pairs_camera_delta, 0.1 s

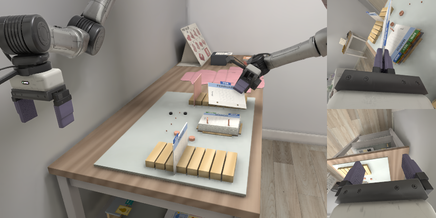R -256 17 544, 6 91 40, -94 -9 34, 94. L 278 -71 923, -62 61 -49, -13 54 83, 3. Base. Camera 1224, -6 -91 -40

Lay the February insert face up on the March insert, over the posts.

R: position x=+0 y=+0 z=+0 | L: position x=-9 y=+14 z=-18 rotation rx=-5.6 ry=+7.4 rz=+0.0 grip=-3 | base forward=+0 left=+0 turn_left=+0.0
